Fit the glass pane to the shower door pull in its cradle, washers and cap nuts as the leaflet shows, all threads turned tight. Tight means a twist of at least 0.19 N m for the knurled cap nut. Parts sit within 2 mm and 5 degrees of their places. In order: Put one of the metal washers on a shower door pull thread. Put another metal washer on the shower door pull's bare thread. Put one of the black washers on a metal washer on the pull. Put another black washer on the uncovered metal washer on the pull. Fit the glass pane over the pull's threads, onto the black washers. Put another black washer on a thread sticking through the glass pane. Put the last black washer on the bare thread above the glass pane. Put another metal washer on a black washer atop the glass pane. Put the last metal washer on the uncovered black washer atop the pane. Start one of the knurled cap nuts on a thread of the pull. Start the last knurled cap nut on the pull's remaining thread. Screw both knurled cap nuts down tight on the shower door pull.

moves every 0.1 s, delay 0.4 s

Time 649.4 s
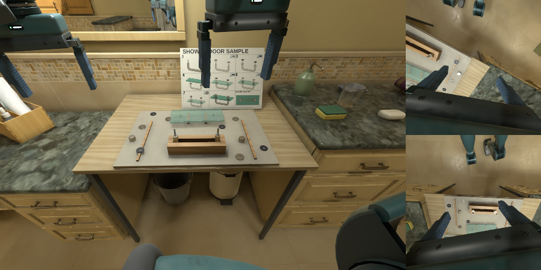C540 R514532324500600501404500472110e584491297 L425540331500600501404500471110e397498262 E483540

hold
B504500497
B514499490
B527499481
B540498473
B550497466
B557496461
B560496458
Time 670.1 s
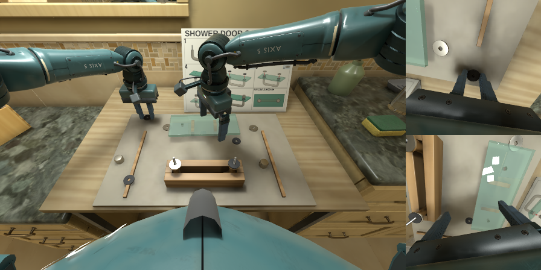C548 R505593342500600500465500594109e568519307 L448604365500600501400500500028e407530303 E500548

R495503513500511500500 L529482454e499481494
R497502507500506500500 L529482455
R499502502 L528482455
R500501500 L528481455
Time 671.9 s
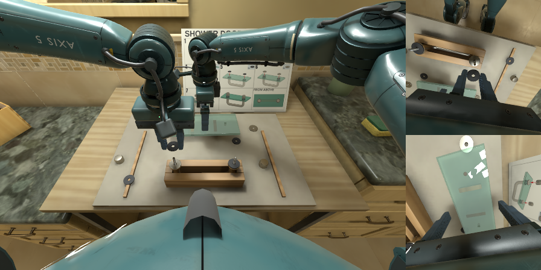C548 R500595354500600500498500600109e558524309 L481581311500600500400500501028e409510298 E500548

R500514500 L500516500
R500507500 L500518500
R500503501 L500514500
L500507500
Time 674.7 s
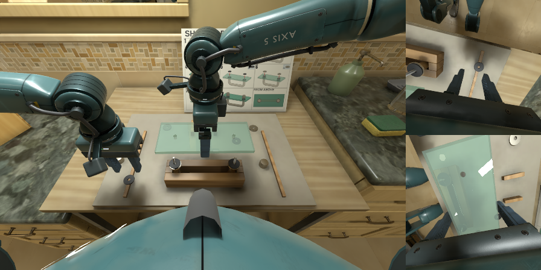C548 R500582315500600500500500600099e571506301 L449597304500600500400500501041e380522280 E500548

L500500500
hold
hold
hold
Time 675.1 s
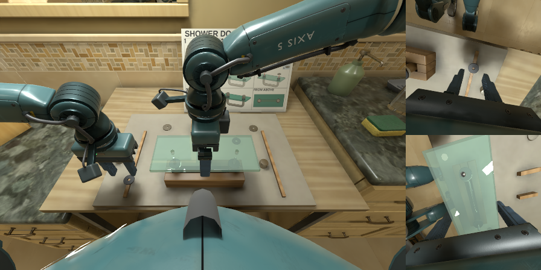C548 R500583307500600500501500600099e571504301 L447599304500600500400500501041e379523279 E500548

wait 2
R500504499 L500509500
R500508499 L500518500
R500509500 L500522500
R500508500 L500520500
R500510499 L499514500
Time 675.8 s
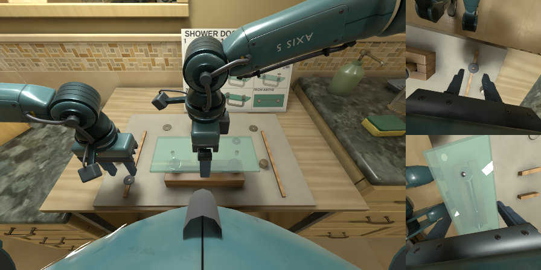C548 R500584307500600500501500600099e571504301 L447599304500600500400500501041e379523279 E500548

R500512499 L500507500
R500511500
R500507500
hold
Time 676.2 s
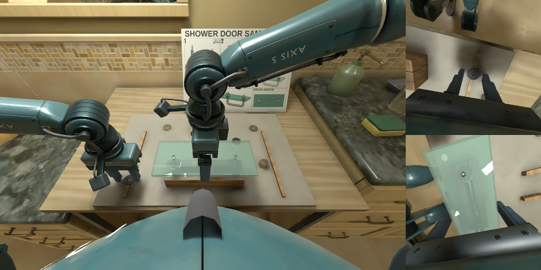C548 R500589307500600500501500600099e570506302 L447608304500600500400500501041e380527281 E500548

R500499499
R500499500
hold
R500500500500500500510 L500500500500500500483
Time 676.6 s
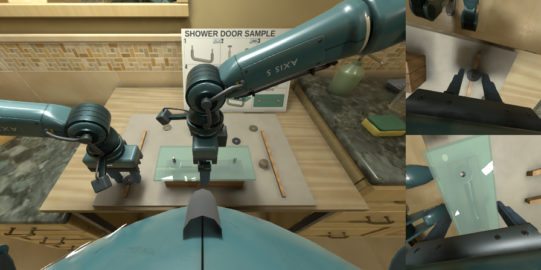C548 R500593307500600500501500600099e569509303 L447610304500600500400500501041e380528281 E500548

hold
hold
hold
hold
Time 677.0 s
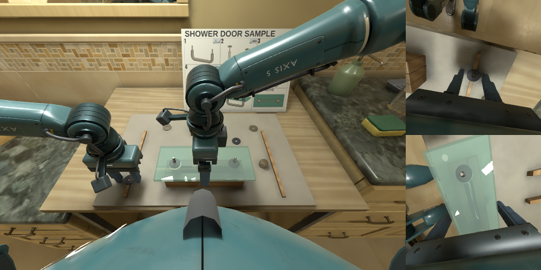C548 R500593307500600500501500600100e569509303 L447609304500600500400500501041e380528281 E500548

hold
R500499500 L500500500500500500495
R500493500500496500500
R500485500500491500500
R501479501500486500500
R501476502500483500500
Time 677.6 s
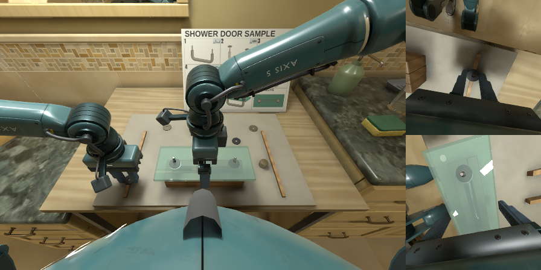C548 R500593307500600500501500600109e569509303 L447609304500600500400500501028e380528281 E500548

R503478504500482500500
R504482506500481500460e507495496
R507487508500481500460
R508491510500482500460 L500498500
